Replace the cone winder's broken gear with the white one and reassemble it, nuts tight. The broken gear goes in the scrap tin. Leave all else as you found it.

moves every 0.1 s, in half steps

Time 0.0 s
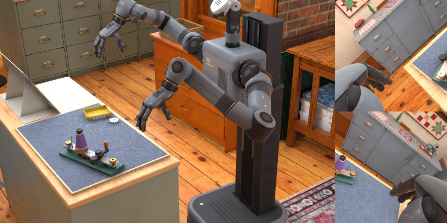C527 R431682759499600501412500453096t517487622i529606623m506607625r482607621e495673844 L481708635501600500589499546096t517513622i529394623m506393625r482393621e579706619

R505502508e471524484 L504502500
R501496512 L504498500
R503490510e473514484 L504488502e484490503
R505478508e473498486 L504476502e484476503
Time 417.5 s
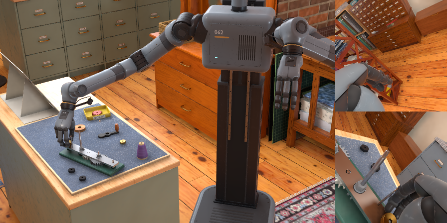C527 R384756689498600499473499404027t517526624i526569625m506568624r487540565e465695764 L587667592501600501529499596096t517513622i529394623m506393625r482393621e667664651

Rt500499500r500500502
R504500504r500500501
Rr500500501
hold
Rt500502500i500497500m500499500
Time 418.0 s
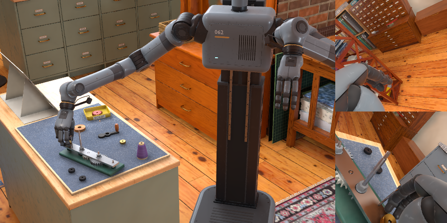C527 R384755689499600498476498403027t517525623i525569625m506568624r487540567e464695763 L587667592501600501529499596096t517513622i529394623m506393625r482393621e667664651

Rt500501500i500498500m500500501
Rt500505499i500497499m500498499r500500499
Rt500503500i500497500m500497500r500500501
Ri500497500m500498500r500500499
Rt501506498i500496499m500497499r500500498
R502500502500502500500t501511497i500494498m500495498r500500497
R502502502502536500500t501511497r500500497e520530478
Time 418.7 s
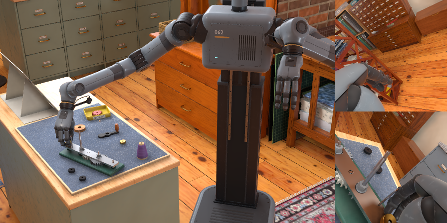C527 R384755689499600498475498403020t517529623i525565624m506565624r487540565e464695763 L587667592501600501529499596096t517513622i529394623m506393625r482393621e667664651

R502502504502576500500t501511497i499494498r500500497e549556484
R504500504500600500500m500496499r500500497
R502502502498606500500r500500497
R502502500500608502500t501509498i499492498r500500497
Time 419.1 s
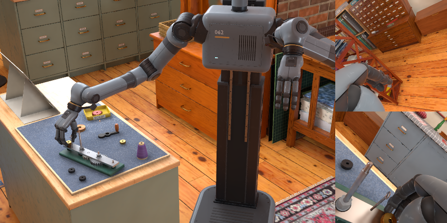C527 R384756689500600498420499440019t517530623i525565624m506565624r487540561e477707761 L587667592501600501529499596096t517513622i529394623m506393625r482393621e667664651

R502500500502608502500
R500500502502608502500r500501497
R500500502502608502500
R502500502502578502500
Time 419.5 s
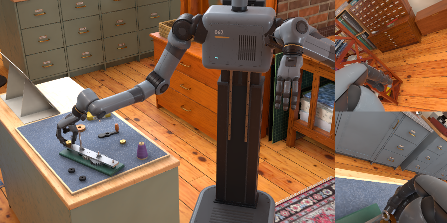C527 R384756689500600498402500518019t517529623i525564624m506565624r487541558e484715741 L587667592501600501529499596096t517513622i529394623m506393625r482393621e667664651

R502500504502532500500i500494499m500497499r500501499
R502500504500506500500t501504499i500498499m500498499
R502500506500498500500t500499500i500501500m500500499r500500501
R502500506500466500500t500499500m500501500r500499501
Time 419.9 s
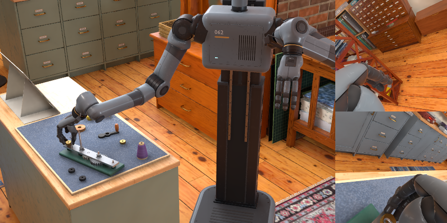C527 R384756689499600498405500532020t516529623i525565624m506565624r487542557e484715737 L587667592501600501529499596096t517513622i529394623m506393625r482393621e667664651

R502502504500422500500t500498500i500501500m500502500
R504502504500398500500i500501500
R504500504498390500500i500501500
R502500504498390500500m500501500
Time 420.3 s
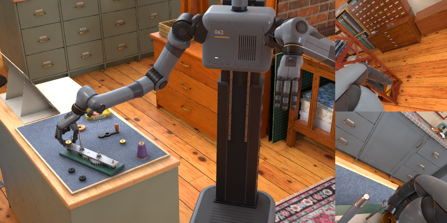C527 R384756690499600500406499465024t517527623i525568625m506567624r487541558e482712754 L587667592501600501529499596096t517513622i529394623m506393625r482393621e667664651

R502500504498392500500m500501501r500499504
R502502502498392498500r500499509 L504502502
R502500502498394498500t501504500i500497500m500499500r500500507
R502496502496422500500t501509498i500495499m500496499r500501502
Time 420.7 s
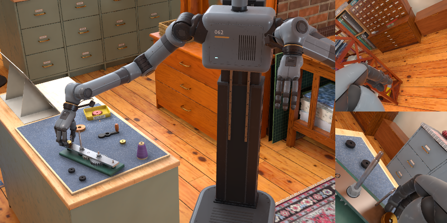C527 R384756689499600500460500408025t517527623i526570625m506567624r487540565e468699763 L587667592501600501529499596096t517513622i529394623m506393625r482393621e668664651

R502496504496464500500t501512497i499491498m500495498r500500497
Rr500500497
Rt500511498m500495499r500500497 L504500504
R502498502500526500500r500500497
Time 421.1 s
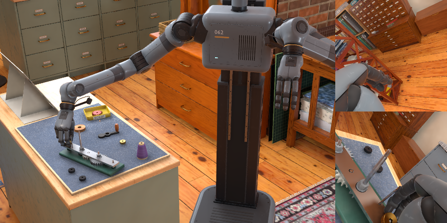C527 R384756689499600499475499403019t517530623i525566624m506566624r487540562e465696762 L587667592501600501529499596096t517513622i529394623m506393625r482393621e668664651

R502498502500566500500i500494499
R504498500500592500500t501511497m500495498r500500497e545546488
R504498500498602500500
R502500500498606502500
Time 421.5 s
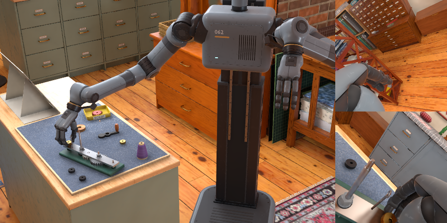C527 R384756689500600499424499435019t517531623i525566625m506566624r487541559e475705763 L587667592501600501529499596096t517513622i529394623m506393625r482393621e668664651

R502500500500608502500r500501498
R500498500502608500500
R500498502502608500500
R500498502502588502500r500502499
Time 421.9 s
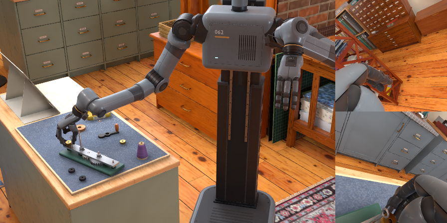C527 R384756689500600498401500512019t517530623i525566625m506565624r487541557e483714744 L587667592501600501529499596096t517513622i529394623m506393625r482393621e668664651

R502498502502546502500
Rt501506498i500497499m500497499r500501500
Rt501501500i500501500m500499500r500499501
R502498504502478500500t500499500m500501500
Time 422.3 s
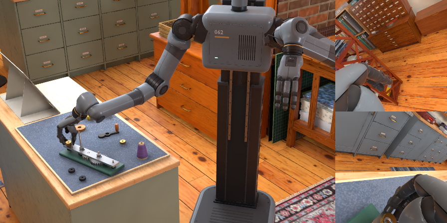C527 R384756689499600498405500532020t517529623i525566625m506565624r486543557e483714739 L587667592501600501529499596096t517513622i529394623m506393625r482393621e668664651

R502500504500436500500t500499500i500502500m500502500
R504502504500404498500t500499500i500502500m500503500
R504502506500394498500t500499500i500503500e466470577
R502502506498390500500
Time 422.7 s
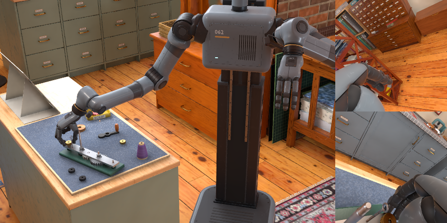C527 R384756689499600500404499471024t517527624i525568625m506568624r487542557e481711754 L587667592501600501529499596096t517513622i529394623m506393625r482393621e667664651

R502502506498390500500t500498500i500501500r500499504
R502502504498394498500t500503500i500495500m500496500r500498510
R502502504498398498500i500497500m500499500r500499509e425438490
R500498504498412498500i500497500m500498500
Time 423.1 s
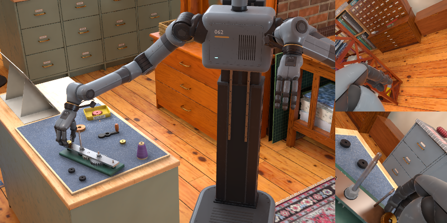C527 R384756689499600500455499411022t517528624i525567625m506567624r487540565e468698765 L587667592501600501529499596096t517513622i529394623m506393625r482393621e667664651

R502498504496452498500i500498499
R502498502498486498500t500507498i500496499m500497499r500500498
Rt500509498i500496499m500497499r500500497
R504500502500512500500t500509498i500495499m500496499
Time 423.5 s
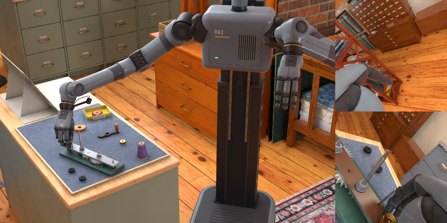C527 R384756689499600499475499403020t517529624i525566625m506566624r487541565e464695762 L587667592501600501529499596096t517513622i529394623m506393625r482393621e668664651

R504500502500548500500r500500497
R504500502500582500500i500495499r500500497e538540499
R504500500498598500500t502509498m500496499
R504500500498602502500t502511497i499493498m500495498r500500497
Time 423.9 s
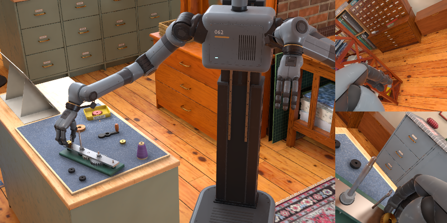C527 R384756689500600499437499423019t516530624i525566625m506565624r487541562e473702765 L587667592501600501529499596096t517513622i529394623m506393625r482393621e668664651

R502500500500604502500t502512497m500494498
R502500500502606500500r500501497
R502500500502608500500
R502500500502604502500r500501498
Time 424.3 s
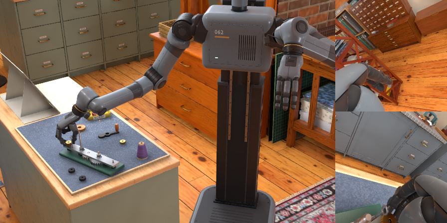C527 R384756689500600498400500501019t517530624i525565624m506565624r487541558e482713749 L587667592501600501529499596096t517513622i529394623m506393625r482393621e668664651

R502498502502568502500
R502498502502526500500t502509498i500495499m500496499r500501499
Rt501503499i500498499m500498499
R502498504500494500500t500499500i500501500m500501500r500500501
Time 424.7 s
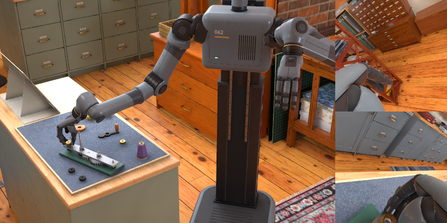C527 R384756689499600498405500532019t517529624i525565624m506565624r486542557e482714740 L587667592501600501529499596096t517513622i529394623m506393625r482393621e668664651

R502500504500458500500t500499500i500501500r500499501
R504500504500416500500t500499500i500502500m500502500
R504500504500396500500t500498500i500503500m500503500e476476576
R502502506498392500500i500503500
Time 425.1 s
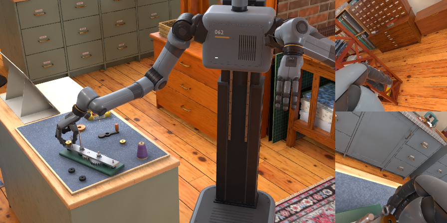C527 R384756689499600499402499480024t517527624i525568624m506567624r487541558e481712753 L587667592501600501529499596096t517513622i529394623m506393625r482393621e667664651

R502502506498392498500t500498500i500501500
R502502504498392498500t500498500r500499504
R502502504498394498500r500499505
R500500506498400500500r500499506e432444471
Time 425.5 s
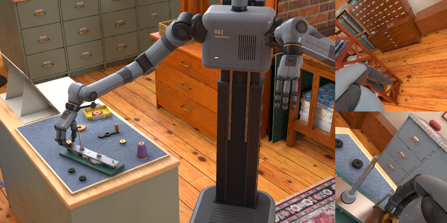C527 R384756689499600500439499421027t517525624i526569624m506569624r487541560e469698766 L587667592501600501529499596096t517513622i529394623m506393625r482393621e667664651

R500496504496432500500r500500505
R502496500496472498500
R504500502r500500502
R504500504500498500500
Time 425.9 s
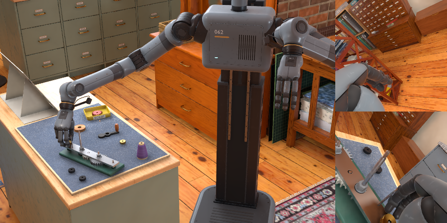C527 R384755689499600498475498403028t517525624i526569624m506569624r487540566e464694763 L587667592501600501529499596096t517513622i529394623m506393625r482393621e668664651

hold
Rt500502500m500499500
Rt500505500i500496500m500495500
hold
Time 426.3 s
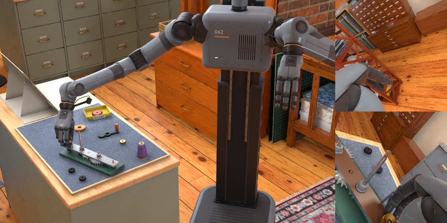C527 R384755689499600499476498403023t517527624i525567624m506566625r487540566e464694763 L587667592501600501529499596096t517513622i529394623m506393625r482393621e668664651

Rt500501500i500498500m500499500
Rt501505498m500499499
Rt501510497i500497499m500497498r500500497
R502500502500502500500t501514497i500495499m500494498
R504500502500530500500t501512497r500500497e515526485
R504502502500570500500t501509498m500496499r500500497e541548491
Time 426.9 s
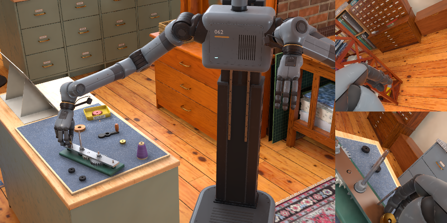C527 R384756689499600499467499406019t517530623i525566625m506565624r487540563e466696764 L587667592501600501529499596096t517513622i529394623m506393625r482393621e668664651

R504502502500594500500t501508498r500500497
R502500502500604500500t501509498m500495499
R502502500500606502500t501510497i500494498m500494498r500500497e550564424
R502502500502608502500
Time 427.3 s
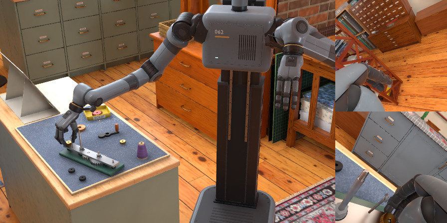C527 R384756689500600498411499454019t517530623i525566625m506565624r487540560e479709759 L587667592501600501529499596096t517513622i529394623m506393625r482393621e668664651

R502500500502610502500t501511497r500501497
R500500502502610502500
R500500502502584502500
R502500504502540500500r500501499
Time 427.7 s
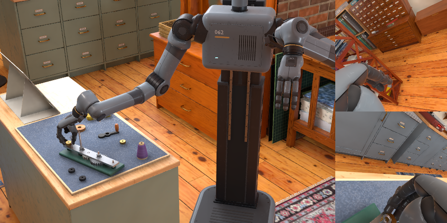C527 R384756689499600498402500521019t515530623i525565624m506565624r487541557e484714739 L587667592501600501529499596096t517513622i529394623m506393625r482393621e668664651

R502500504502512500500t502506499i500498500m500497499
Rt501500500i500501500m500499500r500500501
R502500506500476500500t501499500m500501500r500499501
R502502504500432500500t501499500i500502500m500502500e488492551
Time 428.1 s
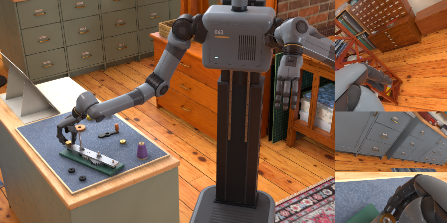C527 R384756690499600499403500525022t515528624i525567624m506565624r487541558e484714740 L587667592501600501529499596096t517513622i529394623m506393625r482393621e668664651

R502502504500402500500t500498500i500502500m500503500
R502500506498392500500m500502500
R502500504498390498500
R504500502498392498500
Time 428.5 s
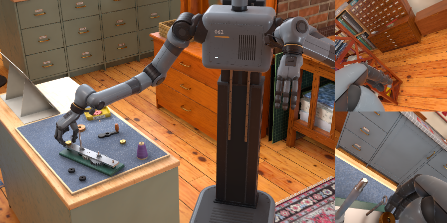C527 R384756690499600500414499450026t515526624i526569624m506568624r487541558e479709759 L587667592501600501529499596096t517513622i529394623m506393625r482393621e667664651

R502500504498394500500t502503500i500496500m500496500r500499509
R502500504498396500500t502502500i500501500m500499500
R502498502498416498500t502506499i500499500m500498500r500500506
R502498502496456498500t501509498i500497499m500497499r500501499
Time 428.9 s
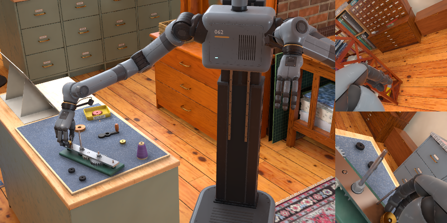C527 R384756689499600500469500405023t517528624i526569624m506567625r487540566e465696764 L587667592501600501529499596096t517513622i529394623m506393625r482393621e668664651

Rt501513497i500494499m500495498r500500497
R504498502498498500500r500500497
R504498502500514500500t500508498r500500497
R504500502502552498500i500497499r500500497e522524496
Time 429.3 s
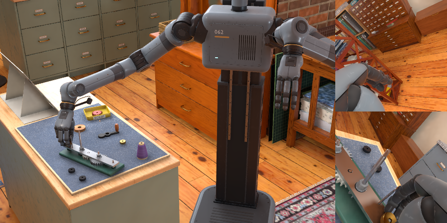C527 R384756689499600499473498404020t517531623i525567624m506566624r487540563e465695764 L587667592501600501529499596096t517513622i529394623m506393625r482393621e668664651

R504500500500586500500r500500497
R504498500498600502500t502508498i500496499r500500497
R504498498498602502500t503510497i500495499m500495499
R502500498500604502500t504511497m500494498r500501498
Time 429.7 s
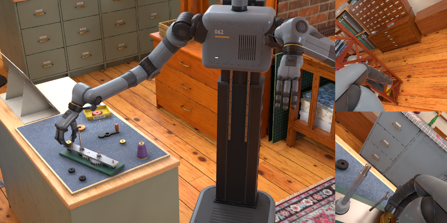C527 R384756689500600499422499438020t515531623i525567624m506566624r487540559e477706762 L587667592501600501529499596096t517513622i529394623m506393625r482393621e668664651

R502500498502608500500i499494499
R502500498502608500500t505512497m500497499r500501499
R502500496502600502500r500501499
R502500496502564502500
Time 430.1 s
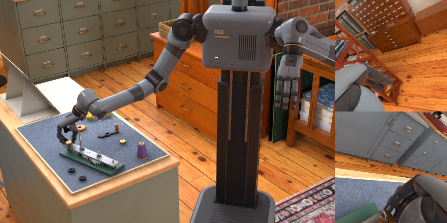C527 R384756691500600498402500522018t514531623i525567624m506562623r487542557e483714743 L587667592501600501529499596096t517513622i529394623m506393625r482393621e667664651

R500500496502524502500t505509498i500495499m500500501
Rt502503500i500498500m500501500
R500502500500492500500t501500500i500501500r500499501
R500502500500452500500t500499500i500502500
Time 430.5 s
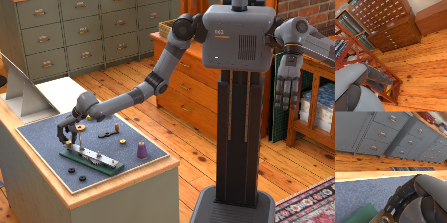C527 R384756690499600499405500530020t514529624i525568625m506563623r487542557e483714741 L587667592501600501529499596096t517513622i529394623m506393625r482393621e668664651

R500502500500412500500t500499500i500502500m500502500
R502502502500396500500t500499500i500502500
R502502504500392498500i500501500m500501500e456458572
R502502504498390498500t500499499i500499500m500500499
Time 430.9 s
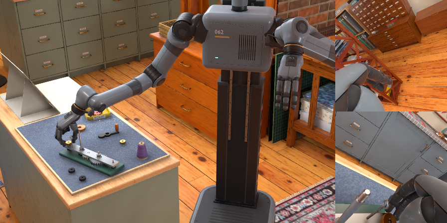C527 R384756689499600500409499459024t514527624i526570625m506566624r487541558e479709758 L587667592501600501529499596096t517513622i529394623m506393625r482393621e668664651

R502500504498392498500t503501500i500497500m500502501r500499509
R502500506498396498500t503501500i500495500
R502500506498402500500i500499500m500501501e431446469
R500498504498436500500t501507499i500498499m500497499r500501501
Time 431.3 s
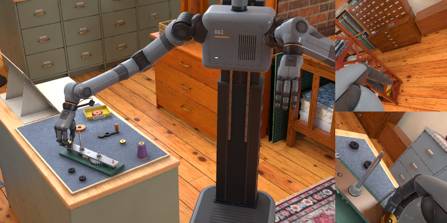C527 R384756689499600500464499407023t517528623i525567625m506568625r487540566e466695765 L587667592501600501529499596096t517513622i529394623m506393625r482393621e668664651

R502498502498474498500t501511497i500495498m500495498r500500497
Rt501513496i500494498m500494498
R502498502498502500500t501512497r500500497
R504498500500532500500r500500497e519528482
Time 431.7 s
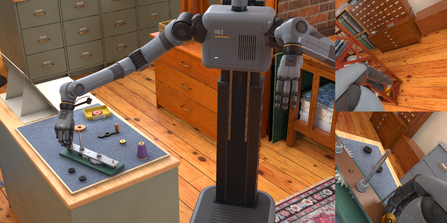C527 R384756689499600499474498403019t517530623i525566624m506566624r487540563e464694763 L587667592501600501529499596096t517513622i529394623m506393625r482393621e668664651

R504500500502572500500r500500497e543550487
R504498500500596500500r500500497
R502498500498606502500t503511497r500500497
R502498500500580502500
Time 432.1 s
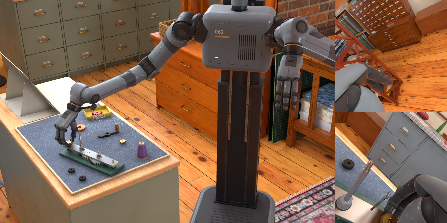C527 R384756689500600499428499431019t515531623i525566624m506566624r487540560e476706762 L587667592501600501529499596096t517513622i529394623m506393625r482393621e668664651

R502500500500538502500t504510497r500501498
Rt502505499i500498500m500497499r500501500
Rt501501500i500501500m500501500r500500501
R504500500500470500500t501500500
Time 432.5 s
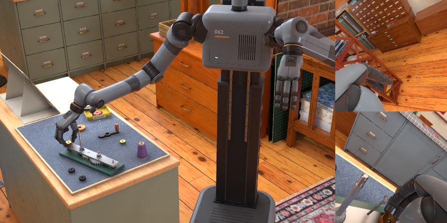C527 R384756689499600498412499452020t514529623i525567624m506566624r487541559e479708760 L587667592501600501529499596096t517513622i529394623m506393625r482393621e668664651

R504502500500426500500t501499500i500502500m500503500e449460514
R502502504500404500500
R500502506500400500500i500501500e426442482
R498500506500420500500i500498500
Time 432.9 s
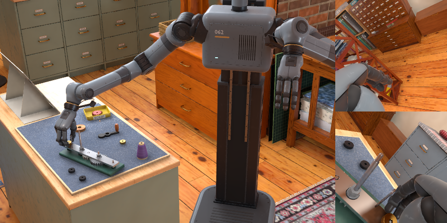C527 R384756689499600500458499409024t515528623i525568624m506568624r487541559e468698764 L587667592501600501529499596096t517513622i529394623m506393625r482393621e667664651

R500496502498458498500m500499500
Rt499500500
hold
hold
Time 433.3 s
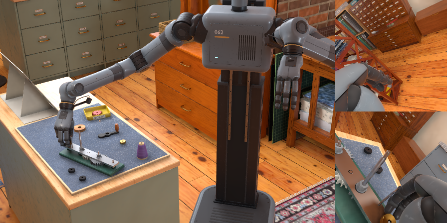C527 R384755689499600499476499403023t515527623i525566624m506568624r487541559e464695762 L587667592501600501529499596096t517513622i529394623m506393625r482393621e668664651

Rt500501499
Rt500502499i500499500m500499500
R502502504500502500500
R502502506500504500500t502499501m500499501r500500507
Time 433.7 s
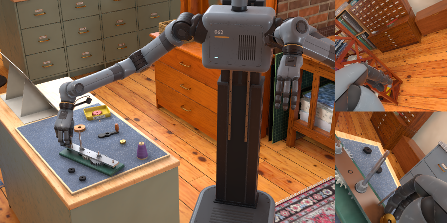C527 R384755689499600499474499403022t514528623i525566624m506567624r487540559e464695762 L587667592501600501529499596096t517513622i529394623m506393625r482393621e668664651

Ri500501501m500496501
hold
Rt501500500m500499500
Rt502516496i499492498m500493497r500500499
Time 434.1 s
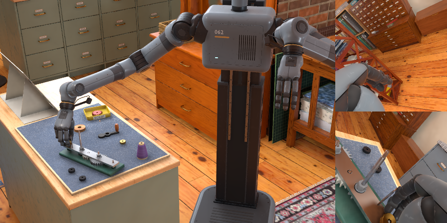C527 R384755689499600499474499404023t516527624i525567625m506566625r487540566e465695762 L587667592501600501529499596096t517513622i529394623m506393625r482393621e668664651

Rt504533487i499483494m500485492r500500497
Rt505538482i498480492m500481490
Rt504530487i499484494m500485493r500500497
Rt504528489r500500497
hold
